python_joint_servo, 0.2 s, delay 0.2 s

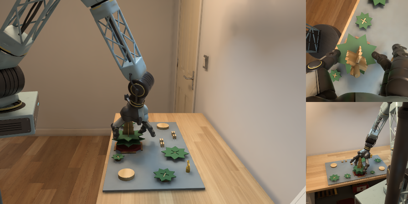R joints 38 34 21 123 20 38 -42, 546 -70 81, -5 44 -90, 100 9 -1, 92, tips 0 -61 176, 30 106 171, 0 54 178, -30 108 170. Torso joints 553. Camera 265 -1040 529, 36 89 -29, 93 -37 3
arm.servo_j([0.670, 0.597, 0.361, 2.149, 0.343, 0.663, -0.728])
arm.gripper.move(0.092)
arm.move_thumb(0.000, -0.061, 0.176)
arm.move_index(0.030, 0.106, 0.171)
arm.move_middle(0.000, 0.054, 0.178)
arm.move_ring(-0.030, 0.108, 0.170)
torso.move(0.553)

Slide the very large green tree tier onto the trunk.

arm.servo_j([0.670, 0.597, 0.360, 2.151, 0.343, 0.658, -0.729])
arm.gripper.move(0.107)
arm.move_thumb(0.000, -0.070, 0.176)
arm.move_index(0.030, 0.112, 0.167)
arm.move_middle(0.000, 0.065, 0.178)
arm.move_ring(-0.030, 0.114, 0.166)
